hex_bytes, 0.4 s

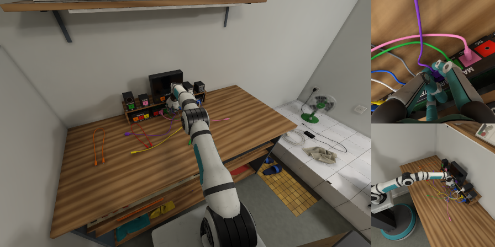R -105 693 895, -19 94 29, -43 -35 84, 27, tips 0 28 100, 11 -6 147, 17 8 146, -15 10 147, -8 -7 147. Base. Camera 734, 0 68 73, 100 0 0

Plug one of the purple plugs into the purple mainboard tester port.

80778A7E9800800800E7C8008008007BE87A7C980080080080080080084C8AE791800800800
